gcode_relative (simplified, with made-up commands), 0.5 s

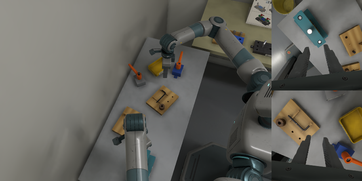R 562 -283 163, 0 6 -100, 28 -96 -6, 34. L 519 241 320, 0 0 -100, 87 -50 0, 40. Camera 345 535 1370, 24 -46 -86, -93 -37 -6

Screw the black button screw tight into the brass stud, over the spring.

T1 G91 G1 X36.9 Y133.0 Z-6.0 A-1.9 B-0.2 C1.1 S34.1
T2 G91 G1 X-0.3 Y0.8 Z-0.1
